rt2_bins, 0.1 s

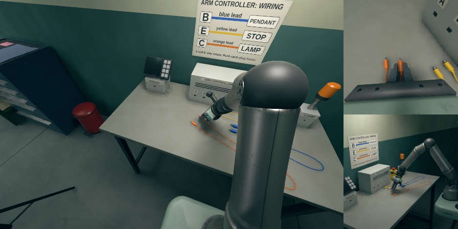R 556 172 44, 23 47 -85, 90 -44 0, 13. Base. Camera 8 176 630, 64 22 -74, 32 -95 0

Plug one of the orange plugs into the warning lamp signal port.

0 129 116 140 128 128 120 255 128 128 128
